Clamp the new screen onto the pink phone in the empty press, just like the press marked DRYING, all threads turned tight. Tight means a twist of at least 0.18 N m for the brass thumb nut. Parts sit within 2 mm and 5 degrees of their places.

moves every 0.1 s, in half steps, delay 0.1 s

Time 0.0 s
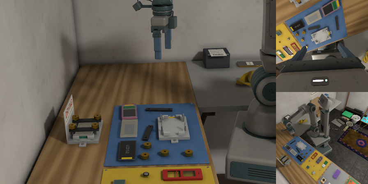C522 R514602576500600500533500595110e601535565

hold
R499504502500502500500
R496508505500508500491
R487522513500518500500
R477540520500530500490
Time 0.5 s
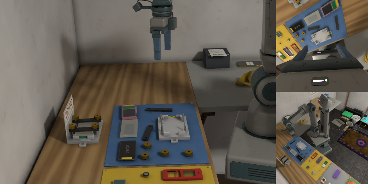C522 R513603576500600500536500593101e601535566

R467560530500538500500
R459572539500542500489
R456580544500544500500
R454584546500546500494
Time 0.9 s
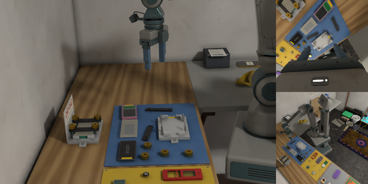C522 R506616583500600499561500579080e591535567

R453584544502546501500
R453584544502544501500
R453584544502544501500
R454584546499544502500
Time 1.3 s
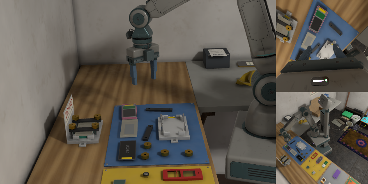C522 R495637593501600500586500551074e571540572

R454584546499544502500
R453582544502544501500
R458574538502544501500
R465562531502542501500
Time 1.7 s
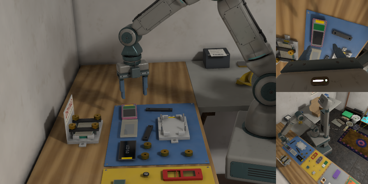C522 R486652602500600500597500525074e558546576

R477544523500532500500
R486526515500520500500
R494510508
R499502502502504501500
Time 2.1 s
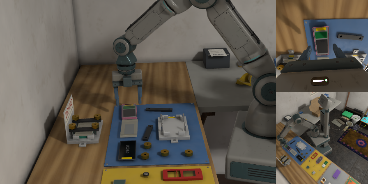C522 R481661606500600500600500504074e549552578

hold
R500500500500500500500
hold
hold
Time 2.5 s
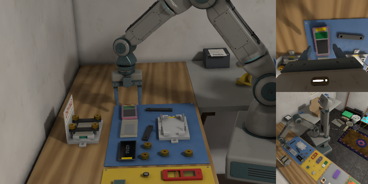C522 R481661606500600500600500503074e548552578

R500508500
R502520501
R502530504499500502500
R500532503
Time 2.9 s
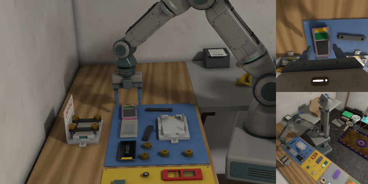C522 R481664606500600500600500503074e547553579

R500526503
R500520500
R500510500
R500504500
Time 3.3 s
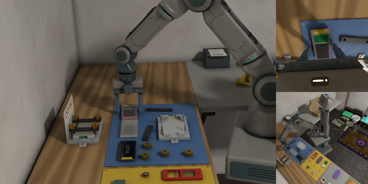C522 R481669607500600499600500503074e545555580

hold
hold
R501500498500500500474
hold
hold
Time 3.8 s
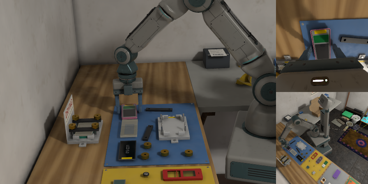C522 R481669606499600499600501503059e545555580

hold
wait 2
R499488502
R500476500
R506456495
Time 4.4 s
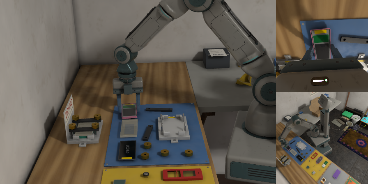C522 R481667606499600499600501503058e546554579

R515442487
R532446472500502500500
R550462455
R564480438500502500500
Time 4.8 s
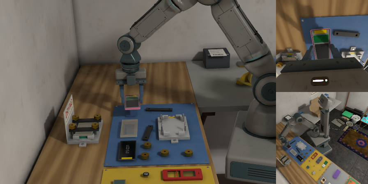C522 R486657602499600499600501503058e552549577

R574492428498504499500
R582500422
R584500421500502500500
R583500423500502500500
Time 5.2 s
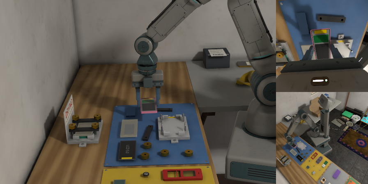C522 R505656585499600499600501501058e570540569

R577500428
R564502441498504499500
R550506453
R532520469
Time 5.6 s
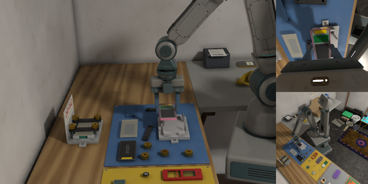C522 R519656572499600499600501498058e583537566

R515532484
R504530495
R501520498
R502510501
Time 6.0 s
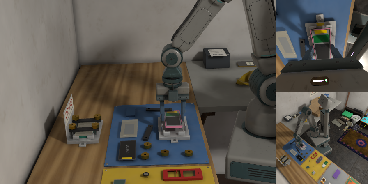C522 R521662570500600499600500498058e579537566

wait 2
R500498500
hold
R500502500
R499504502
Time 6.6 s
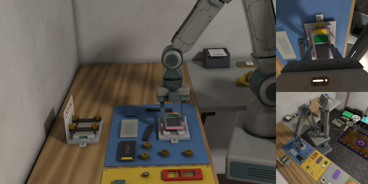C522 R521663570499600499600501498058e579537566

R499508502503502500500
R500508500
R501510498500500500500
R500510500
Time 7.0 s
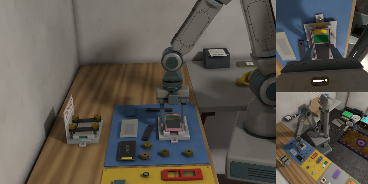C522 R521665570500600500600500498058e577538565

R500510500
R500510500
R500510500
R500508500
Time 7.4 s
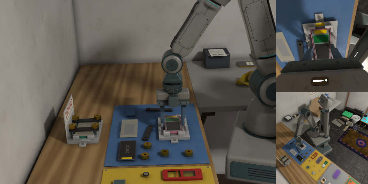C522 R521667570500600500600500498058e575539565

R500504500
hold
hold
R500500500500500500510
R500500500500500500509
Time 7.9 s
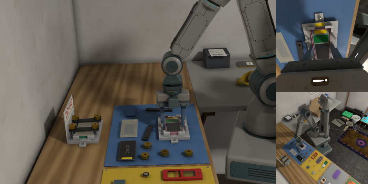C522 R521668570500600500600500498058e574539565

hold
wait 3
R500490500
R500478500
R500458500
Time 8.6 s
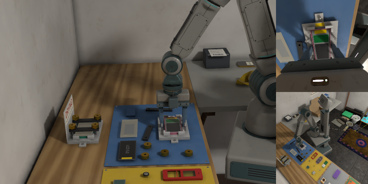C522 R521666570500600500600500498067e576538565

R497446498
R485454486
R470472474
R447490454
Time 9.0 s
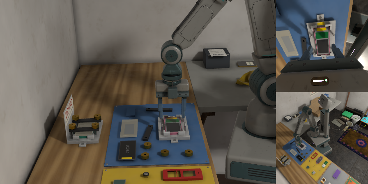C522 R520657569499600500600501498067e582537565

R428496439500500500503
R415500426
R409500419
R406500416
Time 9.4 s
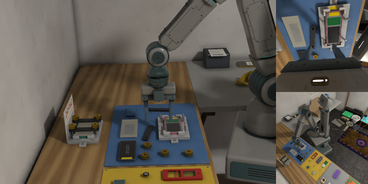C522 R506656557500600500600500498070e573539562

R408502420
R422514431
R437524444
R458526462
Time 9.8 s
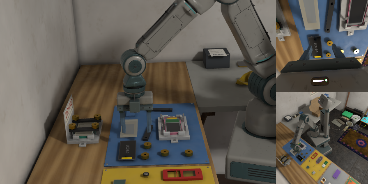C522 R486658539500600500600500498070e554548553

R478520480
R491510493
hold
hold
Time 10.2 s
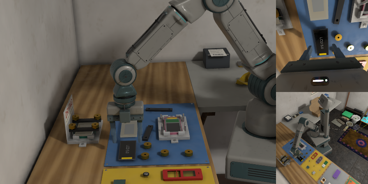C522 R481661534500600500600500498070e551551552

hold
hold
R502512501
R502522501
R500530500
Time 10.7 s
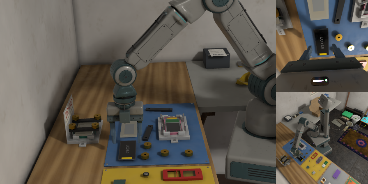C522 R482663534499600499600501498070e550551551

R500530500
R500524500
R500514500
R500506500
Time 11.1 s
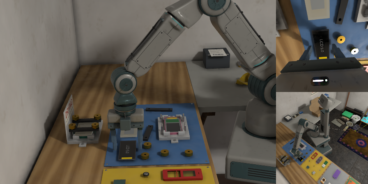C522 R482669534500600500600500498070e547553551

hold
hold
hold
R500498500501500498478
hold
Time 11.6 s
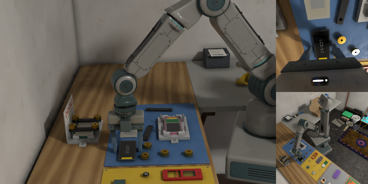C522 R482669534500600499600500498070e547553551

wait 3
R500500500500500500494
hold
hold
R500490500
R502478501500498500500
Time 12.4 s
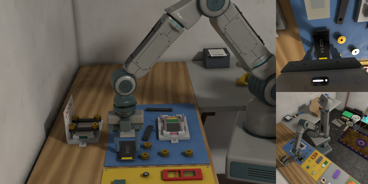C522 R482668534500600500600500498053e547553550

R503456505500486500500
R510442510500470500500
R521448519498444499500
R532464527498418499500
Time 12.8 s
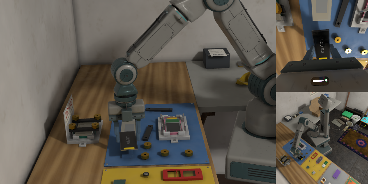C522 R484658536500600500598500520053e554549554

R540482536500402500500
R548494543500394500500
R553500546500390500500
R551500548500390500500
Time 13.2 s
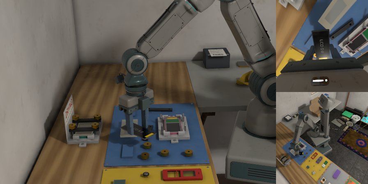C522 R493656545500600499557501582053e561544563

R554500547501390498500
R554500547501390498500
R554500547500392500500
R553500546500392500500
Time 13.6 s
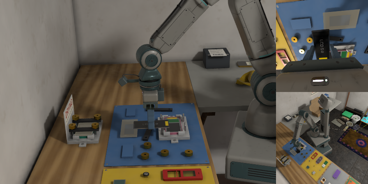C522 R504656555500600499482501598053e570540568

R553500546500390500500
R553500546500390500500
R551500545500390500500
R545500540501392498500
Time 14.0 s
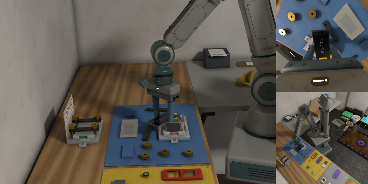C522 R514656564500600499423500564053e578538570

R534506531501406498500
R526514522500426500500
R516530512500456500500
R506540505500480500500
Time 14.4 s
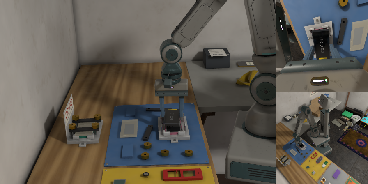C522 R521658570500600499400500507053e583537571

R499536502
R500522500
R500510500
hold
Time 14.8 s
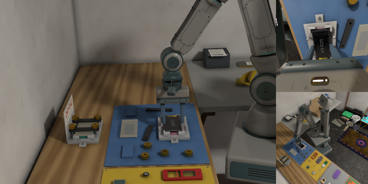C522 R521665571500600499400500502053e577538574

R500500500
hold
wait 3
R500502500
hold
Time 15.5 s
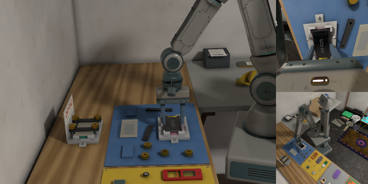C522 R521665571500600499400500502053e577538574

R500504500
hold
hold
hold
